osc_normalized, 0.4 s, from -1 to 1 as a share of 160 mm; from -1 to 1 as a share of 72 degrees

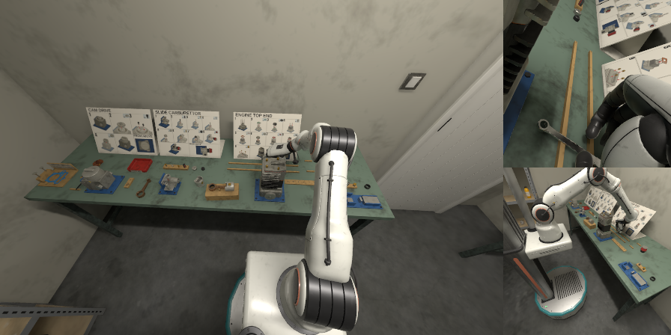R 734 64 819, 7 4 -100, 30 95 6, 9, tips 24 45 155, 25 89 157, 9 62 106, -14 57 94, -30 55 85. Base. Head 3 49. Camera 20 160 1632, 65 3 -76, 5 -100 0

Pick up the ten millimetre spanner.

[-0.007, -0.007, -0.096, 0.000, -0.004, -0.007, 0.87, 0.000, 0.000, 0.000, 0.000, 0.000, 0.000, 0.000, 0.000, 0.000, 0.000, 0.000, 0.000, 0.000, 0.000, 0.000, 0.000, 0.000, 0.000, 0.000, 0.000]
